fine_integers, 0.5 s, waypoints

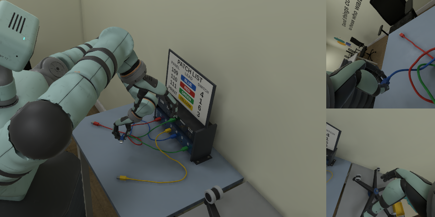R 405 0 1309, 0 0 -100, 100 0 0, 81, tips 13 -10 103, 18 89 104, 3 90 105. L 270 351 878, 0 -19 -98, 100 -4 1, 10, tips 13 -27 104, 20 -50 105, 5 -49 105. Base. Camera 420 -664 1824, 1 80 -61, 100 4 8
40463,-30,130867,-22179,-22196,33,8060,1259,-1033,10330,1783,8897,10428,338,8961,10529,27038,35140,87845,21586,20820,-2006,969,1280,-2705,10417,2032,-4965,10548,511,-4904,10539,0,0,0

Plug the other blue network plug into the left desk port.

40498,-19,130857,-22182,-22197,34,8060,1258,-1031,10331,1785,8896,10429,337,8960,10529,29413,39185,90134,14620,25880,-1354,0,1473,-4433,9830,1863,-4156,10268,452,-3955,10088,18,22,3
